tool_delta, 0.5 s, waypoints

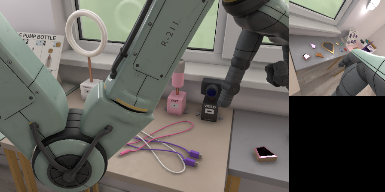R 199 185 377, 0 100 0, 98 0 19, 80, tips 20 -13 147, 20 120 150, 8 52 91, -13 48 80. Base. Camera 514, 0 44 90, 100 1 0

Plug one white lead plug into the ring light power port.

R580541539498505496476t500517501i500484500m500500498r499500501 B500500500
